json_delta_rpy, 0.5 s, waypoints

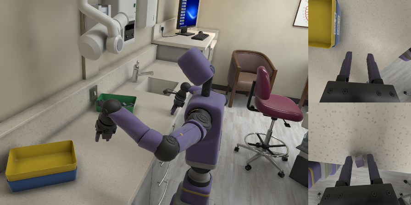R 246 -345 26, 33 8 -94, 24 -97 0, 30. L 375 319 182, 34 -25 -91, -77 -63 -11, 30. Camera -19 1034 713, 25 -88 -41, -95 -31 8

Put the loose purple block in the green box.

{"right": {"position": {"x": -0.8, "y": 0.5, "z": -0.3}, "grip": 0.00}, "left": {"position": {"x": -0.1, "y": -0.1, "z": 0.0}}}
